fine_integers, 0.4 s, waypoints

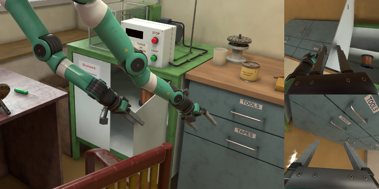R 461 -451 708, 62 -34 -71, 13 -85 52, 80. L 241 -255 745, 62 -33 -71, 10 93 -35, 31. Base. Camera -700 -915 1391, 75 52 -41, 58 -81 5
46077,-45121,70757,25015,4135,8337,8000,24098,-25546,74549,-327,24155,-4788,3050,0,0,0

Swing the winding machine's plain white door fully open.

46089,-45245,70834,25006,4135,8342,8000,20724,-24275,78549,102,23933,-6725,8000,-8,27,1
